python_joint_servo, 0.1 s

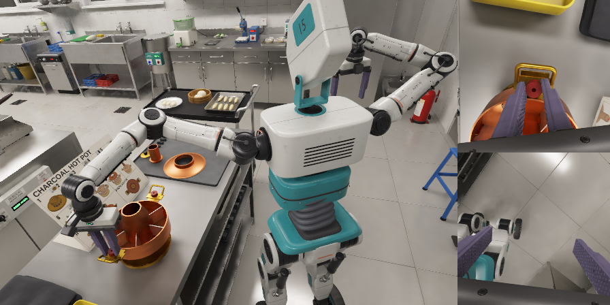R joints -16 115 54 118 -50 106 -131, 299 -309 329, 0 0 -100, 0 -100 0, 128. L joints 128 59 68 80 69 82 24, -61 717 155, 0 0 -100, 25 97 0, 24. Torso joints 379. Base. Camera -675 431 859, 81 -15 -57, -24 -97 -8
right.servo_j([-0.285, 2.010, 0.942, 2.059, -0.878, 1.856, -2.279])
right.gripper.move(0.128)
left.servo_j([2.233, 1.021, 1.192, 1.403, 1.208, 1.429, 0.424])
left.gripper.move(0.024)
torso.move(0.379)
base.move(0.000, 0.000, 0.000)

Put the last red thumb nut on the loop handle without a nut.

right.servo_j([-0.286, 2.010, 0.942, 2.058, -0.878, 1.856, -2.280])
left.servo_j([2.258, 1.015, 1.193, 1.402, 1.184, 1.419, 0.198])
left.gripper.move(0.039)
